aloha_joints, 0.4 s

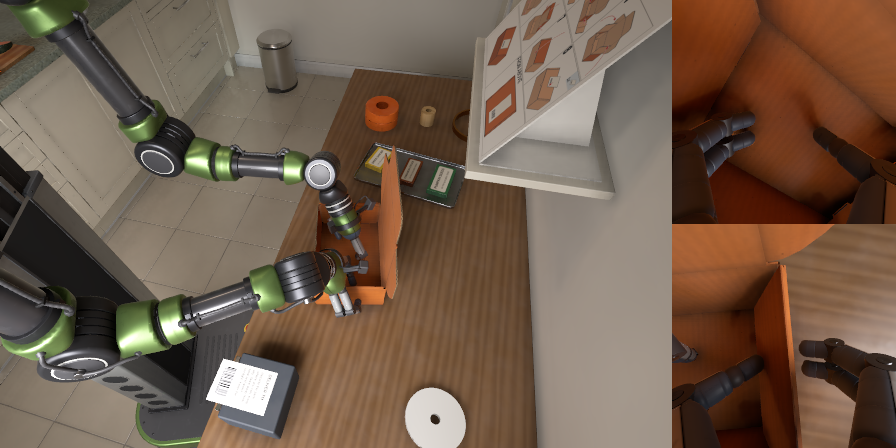R joints -14 -2 94 32 -58 93, 537 -77 32, 43 -8 -90, -13 -99 3, 34, tips 0 -28 128, 12 22 130, -12 24 130. L joints -13 7 83 30 -63 117, 544 74 12, 10 6 -99, 41 -91 -1, 60, tips 0 39 137, 12 -37 139, -12 -38 138. Torso joints 749. Base. Camera 489 -457 812, 2 60 -80, 99 -9 -4
[-0.228, 0.118, 1.450, 0.531, -1.097, 2.045, 0.47, 0.000, 0.039, 0.137, 0.012, -0.037, 0.139, -0.012, -0.038, 0.138, -0.253, -0.042, 1.634, 0.564, -1.019, 1.622, 0.27, 0.000, -0.028, 0.128, 0.012, 0.022, 0.130, -0.012, 0.024, 0.130, 0.749, 0.000, 0.000, 0.000]

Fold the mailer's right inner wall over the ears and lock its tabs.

[-0.227, 0.118, 1.424, 0.537, -1.074, 2.027, 0.46, 0.000, 0.039, 0.138, 0.012, -0.037, 0.139, -0.012, -0.034, 0.140, -0.266, -0.101, 1.626, 0.602, -0.817, 1.473, 0.23, 0.000, -0.026, 0.128, 0.012, 0.020, 0.130, -0.012, 0.021, 0.130, 0.749, 0.000, 0.000, 0.000]
